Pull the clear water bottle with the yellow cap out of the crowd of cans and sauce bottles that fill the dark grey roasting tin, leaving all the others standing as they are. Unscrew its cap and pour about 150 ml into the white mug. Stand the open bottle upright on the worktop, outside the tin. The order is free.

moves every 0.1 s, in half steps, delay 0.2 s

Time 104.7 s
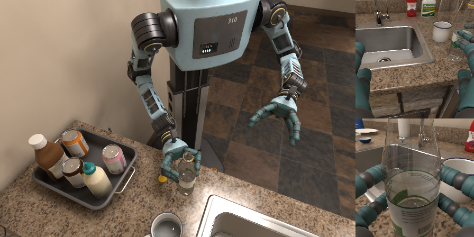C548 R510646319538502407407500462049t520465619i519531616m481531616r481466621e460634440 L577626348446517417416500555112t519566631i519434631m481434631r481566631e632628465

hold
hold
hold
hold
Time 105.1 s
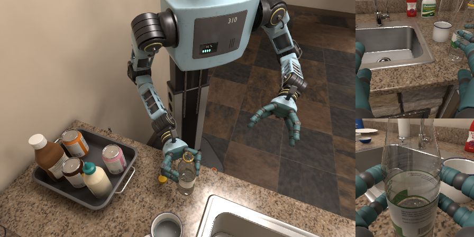C548 R510646319538502407407500462049t520465619i519531616m481531616r481466621e460634440 L577626348446517417416500555112t519566631i519434631m481434631r481566631e632628465

hold
hold
hold
hold
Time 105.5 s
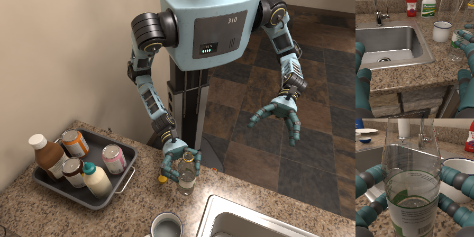C548 R510646319538502407407500462049t520465619i519531616m481531616r481466621e460634440 L577626348446517417416500555112t519566631i519434631m481434631r481566631e632628465

hold
hold
hold
hold
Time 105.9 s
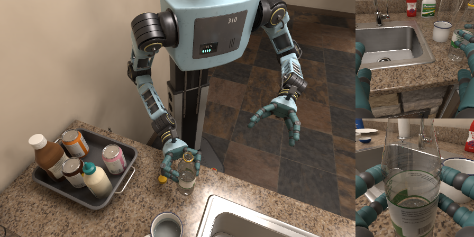C548 R510646319538502407407500462049t520465619i519531616m481531616r481466621e460634440 L577626348446517417416500555112t519566631i519434631m481434631r481566631e632628465

hold
hold
hold
hold
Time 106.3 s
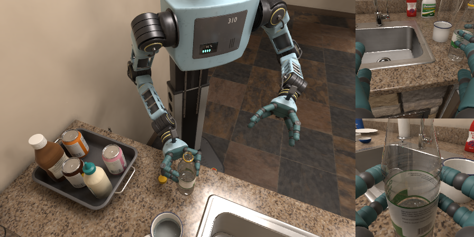C548 R510646319538502407407500462049t520465619i519531616m481531616r481466621e460634440 L577626348446517417416500555112t519566631i519434631m481434631r481566631e632628465

hold
hold
hold
hold
